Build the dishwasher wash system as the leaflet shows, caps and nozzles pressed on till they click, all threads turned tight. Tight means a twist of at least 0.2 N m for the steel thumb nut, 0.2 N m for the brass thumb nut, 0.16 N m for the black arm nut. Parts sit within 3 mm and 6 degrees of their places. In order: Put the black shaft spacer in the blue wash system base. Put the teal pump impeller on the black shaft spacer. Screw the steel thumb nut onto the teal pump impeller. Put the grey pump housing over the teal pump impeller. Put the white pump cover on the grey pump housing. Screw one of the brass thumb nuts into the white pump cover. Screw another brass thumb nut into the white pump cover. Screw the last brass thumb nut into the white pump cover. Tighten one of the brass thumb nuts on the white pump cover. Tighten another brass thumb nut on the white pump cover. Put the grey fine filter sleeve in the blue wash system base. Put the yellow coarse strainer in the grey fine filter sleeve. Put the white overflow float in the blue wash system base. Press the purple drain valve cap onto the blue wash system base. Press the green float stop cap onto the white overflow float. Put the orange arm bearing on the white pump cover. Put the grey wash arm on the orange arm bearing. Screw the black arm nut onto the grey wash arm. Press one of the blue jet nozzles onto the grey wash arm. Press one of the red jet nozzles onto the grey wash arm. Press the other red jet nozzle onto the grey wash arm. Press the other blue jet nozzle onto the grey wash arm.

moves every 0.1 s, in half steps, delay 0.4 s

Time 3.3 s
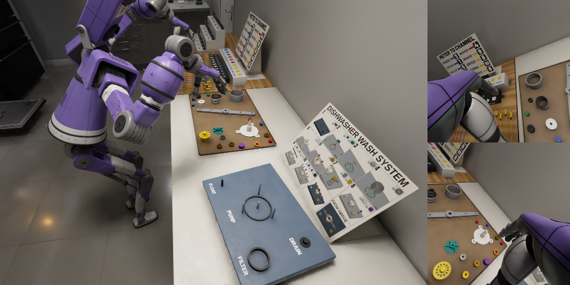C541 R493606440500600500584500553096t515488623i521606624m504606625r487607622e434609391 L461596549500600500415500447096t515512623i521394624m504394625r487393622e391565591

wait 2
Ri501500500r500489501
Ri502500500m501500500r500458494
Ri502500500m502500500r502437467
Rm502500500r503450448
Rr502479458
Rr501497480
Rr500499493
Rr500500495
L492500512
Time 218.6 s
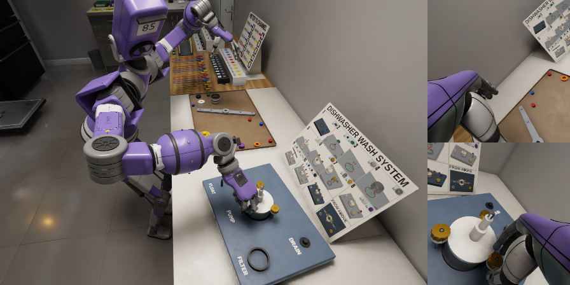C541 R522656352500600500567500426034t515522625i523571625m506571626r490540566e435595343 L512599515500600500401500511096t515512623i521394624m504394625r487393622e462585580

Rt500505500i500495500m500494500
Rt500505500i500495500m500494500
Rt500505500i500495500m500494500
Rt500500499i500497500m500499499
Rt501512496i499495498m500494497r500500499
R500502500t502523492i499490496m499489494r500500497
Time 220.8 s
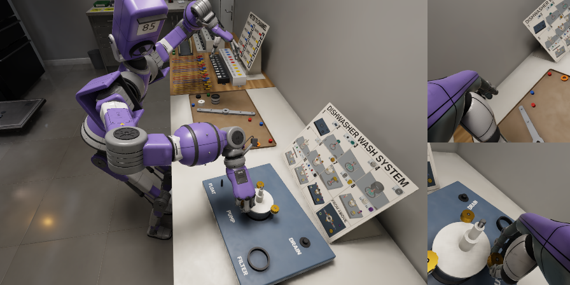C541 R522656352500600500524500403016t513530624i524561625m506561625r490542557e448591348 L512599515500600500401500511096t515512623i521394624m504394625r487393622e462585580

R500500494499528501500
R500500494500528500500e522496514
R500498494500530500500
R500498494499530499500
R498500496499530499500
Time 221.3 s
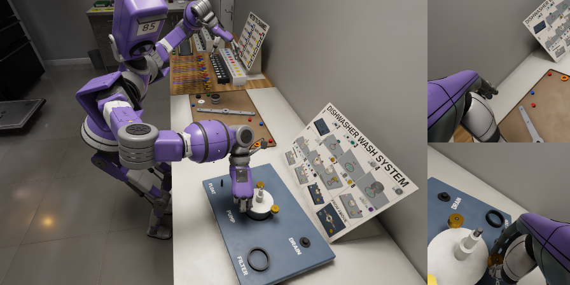C541 R522656352500600500500500400015t513530624i524561625m506560625r489543556e452591350 L512599515500600500401500511096t515512623i521394624m504394625r487393622e462585580

R498498496500530500500t510530488i497489496
R497498495499528501500
R497500495499528501500
R497500495500530500500
R497498495500530500500
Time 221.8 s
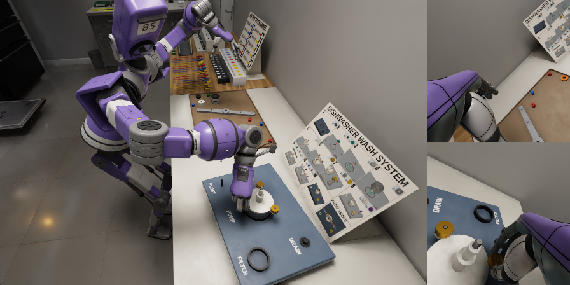C541 R522656352500600500472500404015t512530624i525560625m505560625r489543556e459592355 L512599515500600500401500511096t515512623i521394624m504394625r487393622e462585580

R497498495500530500500t511530487i497488495e519498514
R498500496500530500500
R498500496499530499500t512531487i497487495m500490495
R498498496500528500500
R500498494500530500500
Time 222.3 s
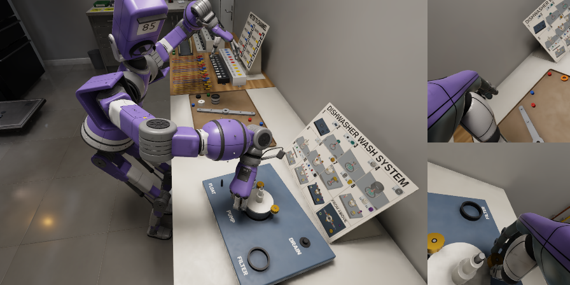C541 R522656352500600500448500414015t512530624i524561625m506559625r489543556e464592358 L512599515500600500401500511096t515512623i521394624m504394625r487393622e462585580

R500500494500528500500
R500500494497518500500
Rt514531487m500490496
R500498494500504500500
hold
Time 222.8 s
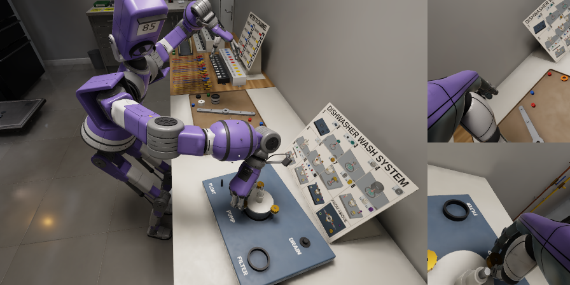C541 R522656352500600500428500430015t511530624i523561625m506559624r489543556e468594361 L512599515500600500401500511096t515512623i521394624m504394625r487393622e462585580

R500500494
R500500494500500500500t511524492i498490497m499492497
R501500496500496500500t504508498i499496499m500497499
R503498497499494499500t500499500i500501500m500501500
R503498497t500499500i500501500m500501500
R503496497500496500500t501499500i500502500m500502500
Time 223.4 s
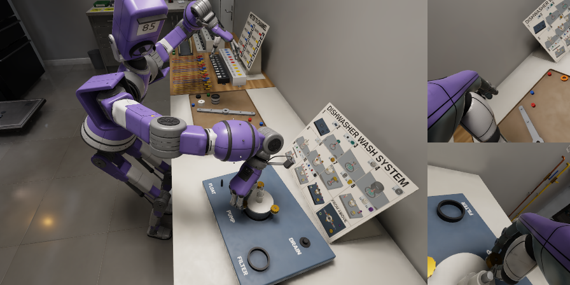C541 R522656352500600500426500433015t512530624i523561625m506559625r489543556e468594362 L512599515500600500401500511096t515512623i521394624m504394625r487393622e462585580

R503496500500472500500t501499500i500502500m500502500
R501498499500442500500t502495500i500506500m500507500r500499502e466482472
R500500500500426500500t503493500i500508500m500510499r500499505
R500500500501422501500t503495500i501505500r501497506
R500500500501420501500t502499500m500504500r501498506
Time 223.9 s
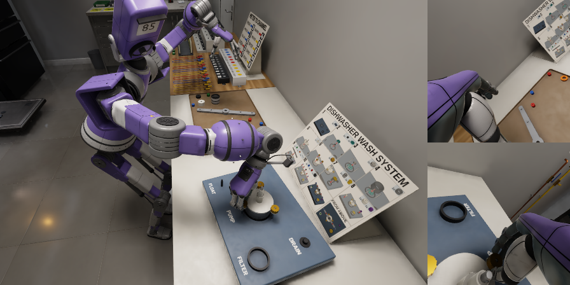C541 R522655352500600499431499428021t511527624i523564625m506562626r489543556e467594361 L512599515500600500401500511096t515512623i521394624m504394625r487393622e462585580

R500500500500424500500r500499505e446496465
R499502501501452499500
R499504501m500499500r500500502
Ri500501500
hold
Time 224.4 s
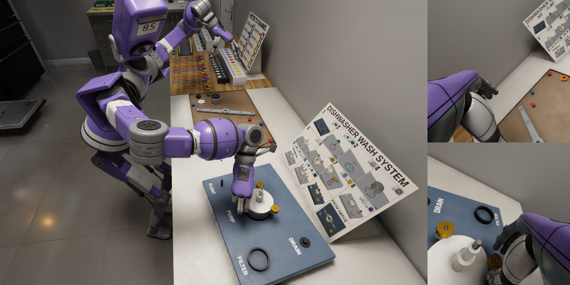C541 R522655352499600499494499400035t514522624i524571625m506572625r490540563e453591351 L512599515500600500401500511096t515512623i521394624m504394625r487393622e462585580

hold
hold
Rt501505500i500496500m500495500
hold
Rt500505500i500496500m500495500
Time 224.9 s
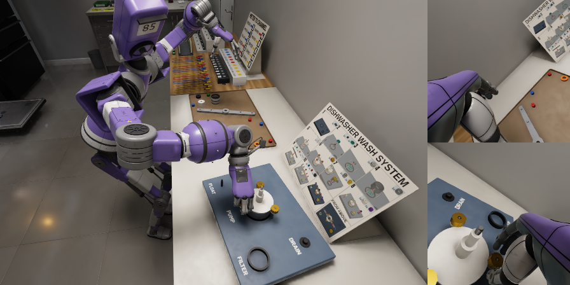C541 R522656352500600500507500400034t514522624i524572625m506571625r490540566e452591350 L512599515500600500401500511096t515512623i521394624m504394625r487393622e462585580

Rt500504500i500496500m500495500
Rt500504500i500496500m500495500
Rt500499500i500496500m500495500
Ri500496500m500498500
Ri500495500m500501500
Rt500501500i499500500m500499500
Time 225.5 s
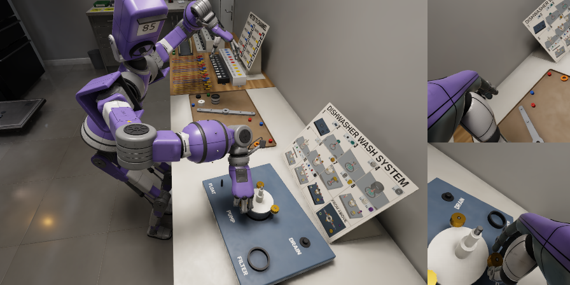C541 R522656352500600500507500400023t515528624i524567625m506565625r490540566e452591350 L512599515500600500401500511096t515512623i521394624m504394625r487393622e462585580

Rt501512497i499496498m500494497r500500499
Rt502521494i498492497m500489496r500500497
Rt502518494m500491496
R501500499500506500500t502520494i498490497m499490496r500500497
R500500497500518500500r500500497
R500500494500528500500t502520493m499489495
R498500493499530501500t504523492i499490497r500500497
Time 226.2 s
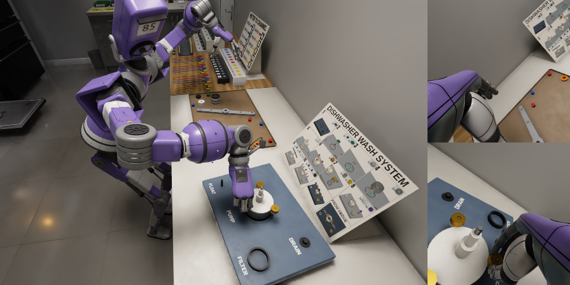C541 R522656352500600500507500400017t515530624i524562625m507562625r490540563e452591350 L512599515500600500401500511096t515512623i521394624m504394625r487393622e462585580

R497500495499530501500t505526490i499490496m500488494r500501497
R497500495500532500500t507530489i498490496m499487494
R497500495500532500500r500501498e522498514
R497500495499532501500t509530488m499487494r500501498
R498500496497532500500t510530488i498490496m500490495
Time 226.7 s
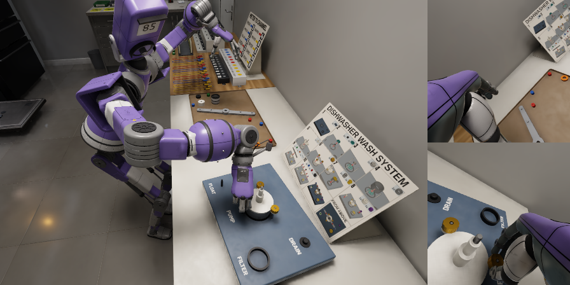C541 R522656351500600500488500401016t512529624i524560625m506561625r490540559e455591352 L512599515500600500401500511096t515512623i521394624m504394625r487393622e462585580

R498500496499530499500
R498500496500530500500t512529488r500502500
R497500495500532500500
R497500495500532500500t514529489i498489496m500489495
R498500496500532500500
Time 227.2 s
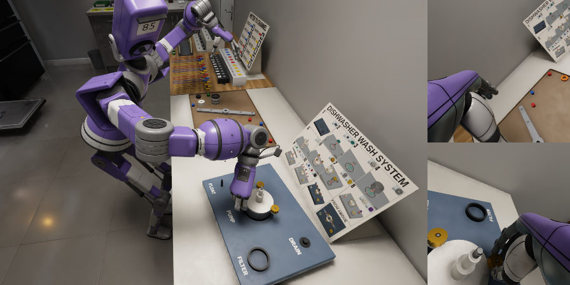C541 R522656351500600500458500409014t509530623i524560624m505559624r490542556e462592357 L512599515500600500401500511096t515512623i521394624m504394625r487393622e462585580

R498500496500532500500
R498500496499534499500t516529489m500490496e518498516
R498500496499526501500
Rt516530488i497488495m500492496
hold
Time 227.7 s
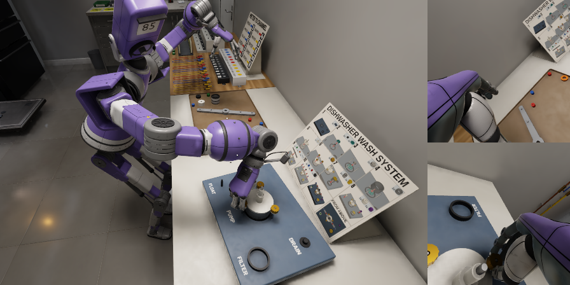C541 R522656352500600500437500423014t509530623i524560624m505559624r490544556e465594359 L512599515500600500401500511096t515512623i521394624m504394625r487393622e462585580

hold
R503500494499498499500t509515496i499493498m500496498
R504500498499494499500t499500500i501500500m499500500
R504498498t500499500i500501500m500501500
R504496498501496499500t500498500i500501500m500501500
R504496498500472500500t501498500i500502500m500502500
